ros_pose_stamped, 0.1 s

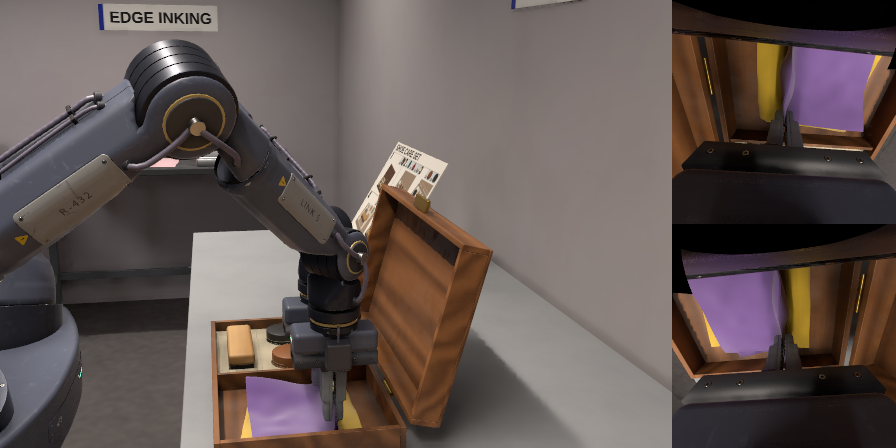R 523 -43 894, 0 0 -100, 100 0 0, 3. L 522 62 894, -1 0 -100, -100 0 1, 3. Base. Camera 372 -901 1366, 17 96 -24, 98 -17 1
right_pose: {position: {x: 0.5228, y: -0.0434, z: 0.8939}, orientation: {x: -0.707, y: -0.707, z: 0.001, w: 0.001}}
right_gripper: {position: 0.0034}
left_pose: {position: {x: 0.5222, y: 0.0616, z: 0.8936}, orientation: {x: 0.708, y: -0.706, z: -0.003, w: 0.002}}
left_gripper: {position: 0.0029}
base: {forward: 0.0000, left: 0.0000, turn_left: 0.000}

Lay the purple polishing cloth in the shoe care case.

right_pose: {position: {x: 0.5238, y: -0.0434, z: 0.8936}, orientation: {x: -0.707, y: -0.707, z: 0.000, w: 0.000}}
right_gripper: {position: 0.0000}
left_pose: {position: {x: 0.5239, y: 0.0619, z: 0.8928}, orientation: {x: 0.709, y: -0.706, z: -0.002, w: 0.001}}
left_gripper: {position: 0.0019}
